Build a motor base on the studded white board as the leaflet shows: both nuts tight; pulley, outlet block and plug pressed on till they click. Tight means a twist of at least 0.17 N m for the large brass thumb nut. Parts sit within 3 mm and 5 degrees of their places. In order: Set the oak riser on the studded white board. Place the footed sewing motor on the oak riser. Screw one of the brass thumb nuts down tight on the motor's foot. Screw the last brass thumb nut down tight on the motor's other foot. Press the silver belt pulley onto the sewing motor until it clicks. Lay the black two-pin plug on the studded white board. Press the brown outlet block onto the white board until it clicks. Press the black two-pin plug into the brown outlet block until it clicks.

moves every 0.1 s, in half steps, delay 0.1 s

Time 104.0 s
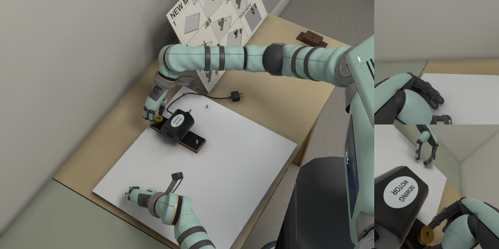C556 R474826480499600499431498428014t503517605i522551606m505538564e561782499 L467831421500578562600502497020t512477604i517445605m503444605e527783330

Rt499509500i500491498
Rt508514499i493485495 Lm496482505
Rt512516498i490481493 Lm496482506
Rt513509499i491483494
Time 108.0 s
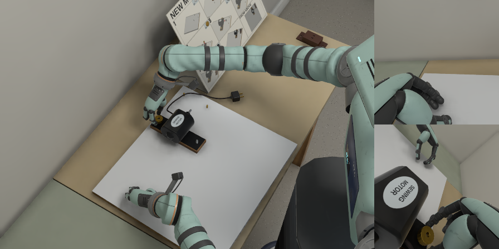C556 R474826480499600499431498428011t500519605i526549607m505538564e561782499 L467831421500578562600502497020t512477604i517445605m503444605e527783330

Rt509515499i492484495
Rt513516497i490480492
Rt513509499i492484494
hold
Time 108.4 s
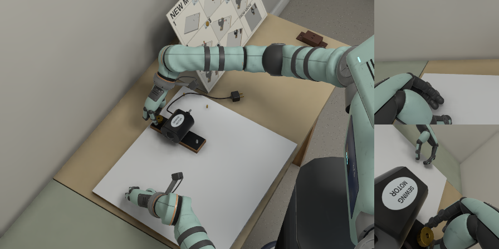C556 R474826480499600499431498428004t504526605i522547607m505538564e560782499 L467831421500578562600502497019t512477604i517445605m504444605e527783330

Rt512509498i494484493
hold
Rt511510497
Rt511511497i498486494
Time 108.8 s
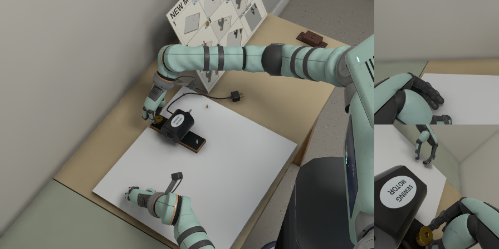C556 R474826480499600499431498428005t506524605i518547606m505538564e560782499 L467831421500578562600502497019t512477604i517445605m504445605e526783330

hold
Rt510512497
hold
Rt505511497 Lm496479505
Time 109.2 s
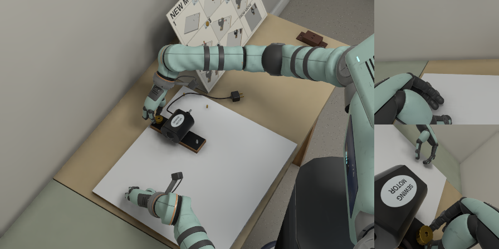C556 R474826480499600499431498427005t507524604i517547606m505538564e561782499 L467831421500578562600502497019t512477604i517445605m504445605e527783330

Rt501502499i502495497
Rt498493500i504503499
Rt499492500i503504499
Rt501493501i499503500
Rt504495500i496502500
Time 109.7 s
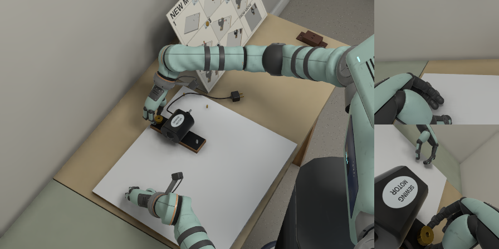C556 R474826480499600499431498428014t505517604i520552606m505538564e561782499 L467831421500578562600502497020t512477604i517445605m504444605e527783330

Rt506497500i495501500
Rt499500500i501500500
Rt500503500i499503500m500500499
Rt503505500i497506500m500499498
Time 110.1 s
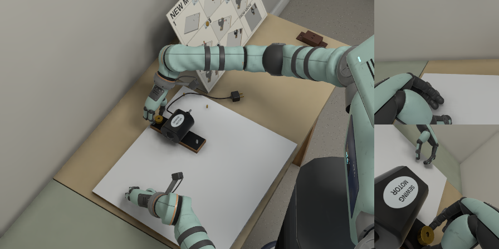C556 R474826480499600499431498428017t508516605i517553606m505538564e561782499 L467831421500578562600502497020t512477604i517445605m504444605e527783330

Rt505504500
Rt504501500i497505500 Lm495480505
Rt503498500i499505500
hold
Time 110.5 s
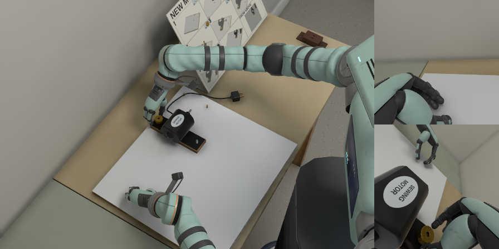C556 R474826480499600499431498428017t511518605i513559606m505537562e561782499 L467831421500578562600502497020t512477604i517445605m503444605e527783330

hold
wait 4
R500500500t500501500 Lm496480505
R504500499502502499500
R508500498502504499500
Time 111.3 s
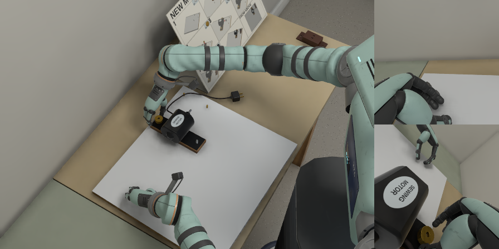C556 R475826480499600499431499428020t513516605i513562606m505537562e561782499 L467831421500578562600502497020t512477604i517445605m503444605e527783330

R508500500501504498500
R506500500501504498500
Lm496481505
hold
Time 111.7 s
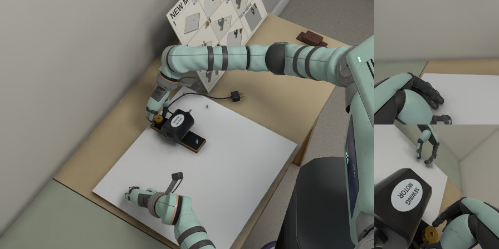C556 R476826480500600500429500430020t513517605i513562606m505537562e563782500 L467831421500578562600502497020t512477604i517445605m503444605e527783330

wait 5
Rt500505500i500494500
R498500501t500506500i500493500
Ri500493500
R498500499t500505500i500493500
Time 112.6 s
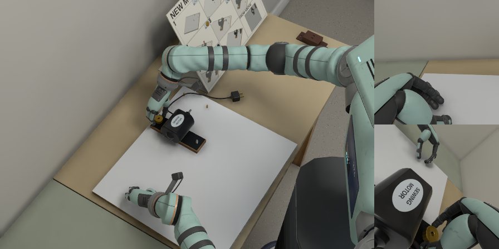C556 R476826480500600500429500430013t513521605i513557606m505536562e563782500 L467831421500578562600502497020t512477604i517445605m503444605e527783330

Rt500501499i500496499
Rt500507498i501491497m500500499
Rt501514496i502486495m500500497
Rt501517495i503483494
Rm500500497
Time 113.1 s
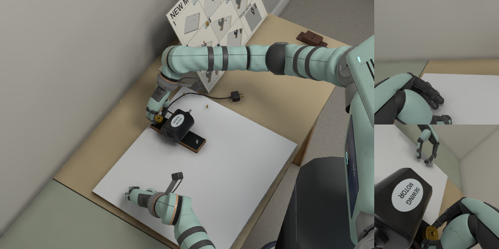C556 R476826480500600500429500430010t513523604i513554605m505537560e563782500 L467831421500578562600502497019t512477604i517445605m503444605e527783330

Ri502483494m500500497
hold
Rm500500497
hold
Rt501513496i502487496m500500501
Rt500499500i500501500m500500503
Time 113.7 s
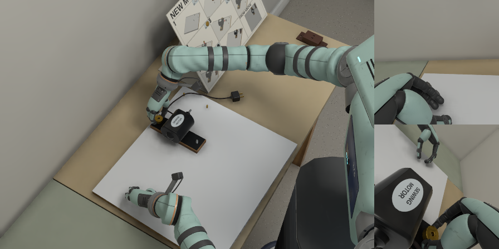C556 R476826480500600500429500430010t513523604i513554605m505537556e563782500 L467831421500578562600502497020t512477604i517445605m503444605e526783330

Rt500495500i501505500m500500504
Rt495496500i504504500m500500503
Rt490500500i510500500m500500503
Rt487504500i513495500
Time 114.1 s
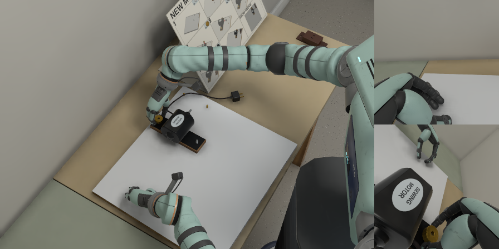C556 R476826480500600500429500430016t510519604i515559605m505537560e563782500 L467831421500578562600502497020t512477604i517445605m503444605e526783330

Rt489506500i511494500
Rt497509500i503492499m500501501
Rt506513499i495487497
Rt512517497i491483494m500500501
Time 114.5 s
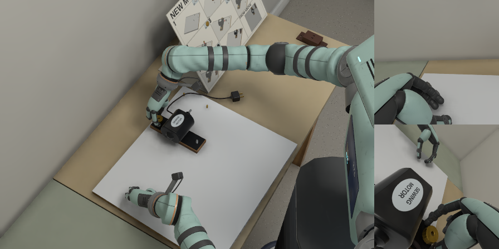C556 R476826480500600500429500430003t500528605i526550605m505537562e563782500 L467831421500578562600502497020t512477604i517445605m503444605e527783330

Rt514511498i492487495
Rm500500501
Rt514511498
Rt513513496i495486494
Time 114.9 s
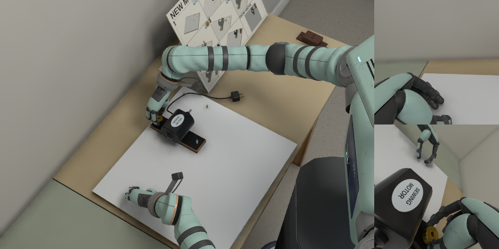C556 R476826480500600500429500430006t504526605i522551606m505537563e563782500 L467831421500578562600502497019t512477604i517445605m503444605e527783330

hold
Rt511516494i495485493
Rt511517494
hold
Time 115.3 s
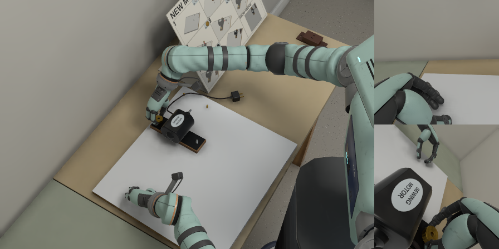C556 R476826480500600500429500430009t509524605i517554606m505537563e563782500 L467831421500578562600502497019t512477604i517445605m503444605e527783330

Ri499483494
Rt501499499i497500500
Rt500497499i499503500m500500501
Rt499496500i500504500
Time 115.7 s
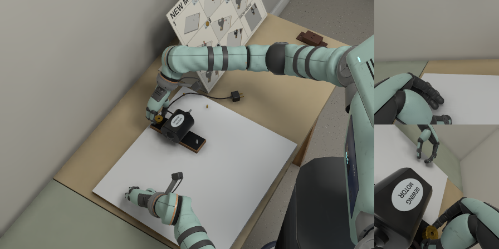C556 R476826480500600500429500430012t513522605i512555606m505537563e563782500 L467831421500578562600502497019t512477604i517445605m503444605e526783330

Rt497497500i503503500
Rt492499500i508500500
Rt488503500i512497500
Rt488506500i512494500
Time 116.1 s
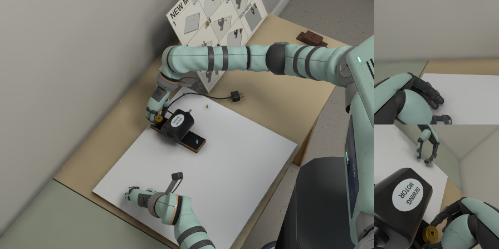C556 R476826480500600500429500430015t505520605i521557606m505537564e563782500 L467831421500578562600502497019t512477604i517445605m503444605e526783330

Rt493508500i506493500
Rt502512499i498489498
Rt510516498i492484495
Rt513516497i492484494
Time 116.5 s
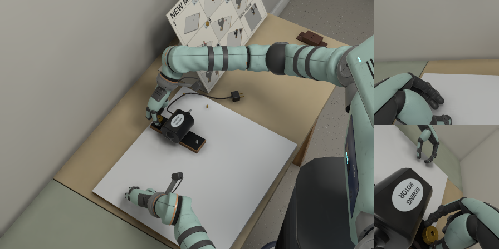C556 R476826480500600500429500430002t500529604i525549605m505537564e563782500 L467831421500578562600502497019t512477604i517445605m503444605e526783330

Rt514510498i493487495
Rt514510498
Rt514511497i493487494
Rt513513496
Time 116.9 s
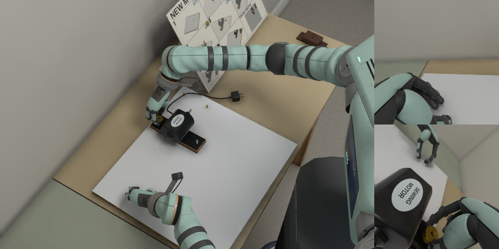C556 R476826480500600500429500430005t504526605i523551606m505537564e563782500 L467831421500578562600502497019t512477604i517445605m503444605e527783330

Rt513514495i494485493
Rt512516494
Rt511517494i495484493
Rt510518494
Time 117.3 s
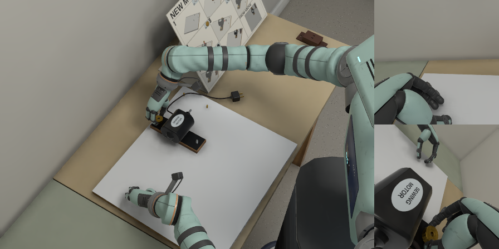C556 R476826480500600500429500430009t510524605i516554606m505537564e563782500 L467831421500578562600502497019t512477604i517445605m503444605e526783330

Ri499483494
Rt500498499i499502500
Rt499495499i500505500
Rt498495500i501504500
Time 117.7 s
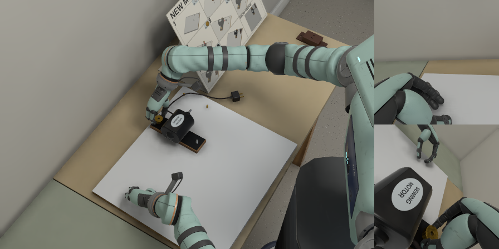C556 R476826480500600500429500430013t513521604i512557606m505537564e563782500 L467831421500578562600502497019t512477604i517445605m503444605e526783330

Rt494498500i506502500
Rt489502500i511498500
Rt487506500i513495500
Rt490507500i509493500
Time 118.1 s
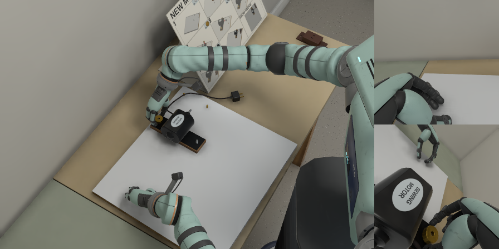C556 R476826480500600500429500430013t503521605i523556606m505537564e563782500 L467831421500578562600502497019t512477604i517445605m503444605e526783330

Rt498510500i501491499
Rt508514498i494486496
Rt513516497i492483494
Rt514510498i493487495
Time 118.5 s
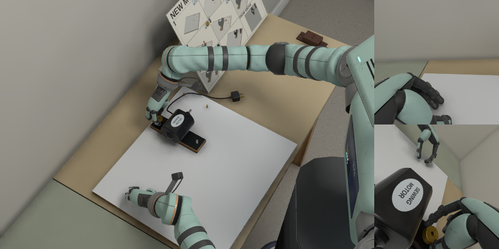C556 R476826480500600500429500430001t501529604i526549605m505537564e563782500 L467831421500578562600502497019t512477604i517445605m503444605e526783330

hold
Rt514510497i492487494
Rt513512497
Rt513514495i493486493
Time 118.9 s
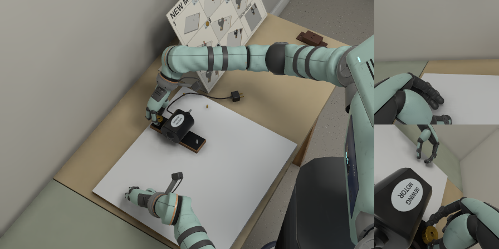C556 R476826480500600500429500430005t504526605i523551606m505537564e563782500 L467831421500578562600502497019t512477604i517445605m503444605e527783330

hold
Rt512516494
Rt510518494
Ri499483494
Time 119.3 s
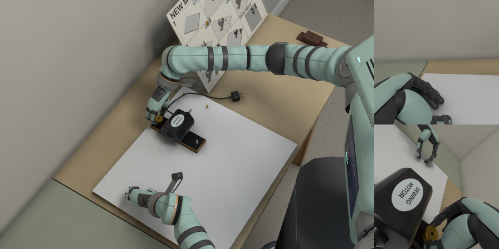C556 R476826480500600500429500430009t511524605i516554606m505537564e563782500 L467831421500578562600502497019t512477604i517445605m503444605e527783330

Rt502499500i496501500
Rt502496500i497504500
Rt501495500i499504500
Rt497497500i503502500
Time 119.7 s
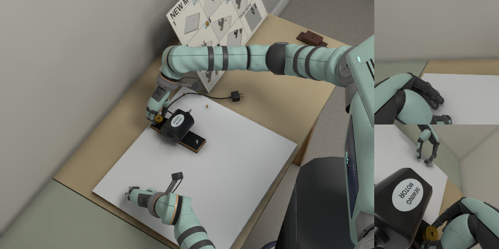C556 R476826480500600500429500430014t513521605i513557606m505537564e563782500 L467831421500578562600502497020t512477604i517445605m503444605e527783330

Rt491500500i509500500
Rt487504500i512496500
Rt488507499i511494499
Rt495508499i505492499
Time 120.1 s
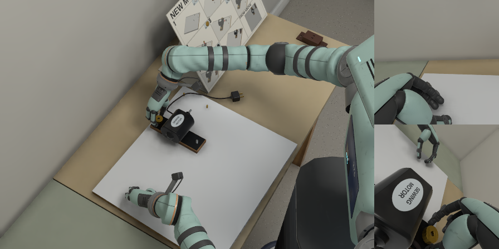C556 R476826480500600500429500430013t502521605i523556606m505537564e563782500 L467831421500578562600502497019t512477604i517445605m503444605e526783330

Rt505512499i497488498
Rt511516498i492484495
Rt514511499
Rt514511498i493487495
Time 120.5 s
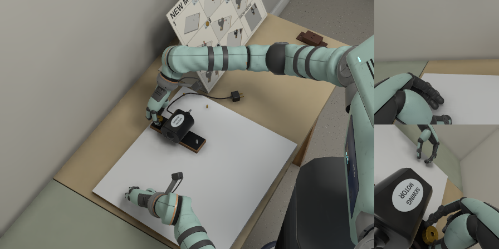C556 R476826480500600500429500430003t501528605i525549605m505537564e563782500 L467831421500578562600502497019t512477604i517445605m503444605e526783330

hold
Rt513513496i493487494
Ri493486493
Rt512515495i493485493
